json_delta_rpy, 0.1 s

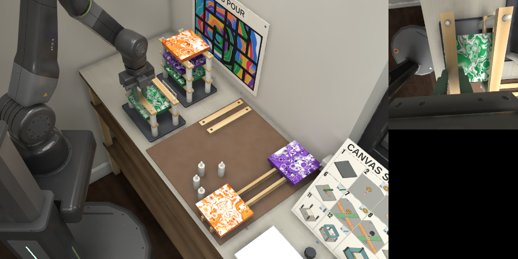R 309 -273 942, 0 0 -100, 58 -81 0, 21. Base. Camera -627 -461 1919, 63 0 -78, 0 -100 0

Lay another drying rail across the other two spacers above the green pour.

{"arm": {"position": {"x": -0.6, "y": 0.0, "z": -1.2}, "grip": 0.00}}
